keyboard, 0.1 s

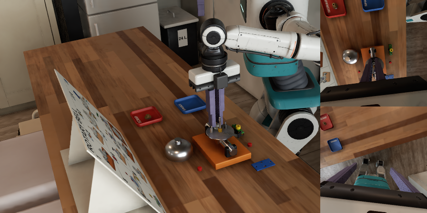R 112 450 1504, 0 100 0, 7 0 100, 128. L 100 615 963, 0 100 0, 93 0 36, 11. Base. Camera 1616, -5 50 87, 100 9 0

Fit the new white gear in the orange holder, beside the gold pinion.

L> f2 x11
